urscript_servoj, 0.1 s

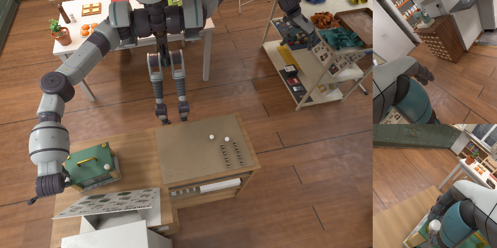R joints 109 39 -99 47 82 -116 157, 794 -540 185, 0 1 -100, -88 -47 0, 18, tips 20 37 153, 34 74 154, 9 77 154. L joints 88 136 -63 128 74 -72 69, 267 739 409, 0 1 -100, -38 -92 -1, 119, tips 22 14 152, 30 -130 154, 6 -130 154. Torso joints 489. Base. Camera 1173 58 1210, -52 3 -86, 12 99 -4
servoj([1.9067, 0.6894, -1.7212, 0.8230, 1.4344, -2.0177, 2.7388]) # right
rq_move(216) # right
set_thumb([0.020, 0.037, 0.153]) # right
set_index([0.034, 0.074, 0.154]) # right
set_middle([0.009, 0.077, 0.154]) # right
servoj([1.5429, 2.3761, -1.1052, 2.2299, 1.2964, -1.2577, 1.2060]) # left
rq_move(0) # left
set_thumb([0.022, 0.014, 0.152]) # left
set_index([0.030, -0.130, 0.154]) # left
set_middle([0.006, -0.130, 0.154]) # left
set_torso([0.489])
set_base([0.000, 0.000, 0.0000])

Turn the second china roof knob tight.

servoj([1.9076, 0.6902, -1.7210, 0.8277, 1.4344, -2.0195, 2.7376]) # right
rq_move(247) # right
set_thumb([0.022, 0.044, 0.151]) # right
set_index([0.033, 0.071, 0.153]) # right
set_middle([0.009, 0.075, 0.153]) # right
servoj([1.5436, 2.3762, -1.1068, 2.2289, 1.2965, -1.2564, 1.2050]) # left
set_base([0.000, 0.000, 0.0002])
